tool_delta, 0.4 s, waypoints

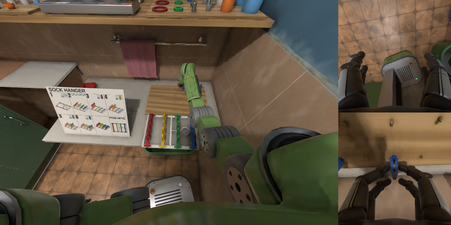R 120 613 724, 3 85 52, -100 -1 6, 17, tips 19 -17 146, 18 16 147, -18 16 147, -18 -16 147. L -441 787 -112, 0 100 0, 23 0 97, 126, tips 18 74 147, 18 -74 147, -18 -74 147, -18 74 147. Base. Head -12 54. Camera 1471, 0 81 58, 100 0 0

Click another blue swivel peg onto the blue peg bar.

R479500466500500500483t500526487i500463478m500464479r500536480 L500499500 B500500500
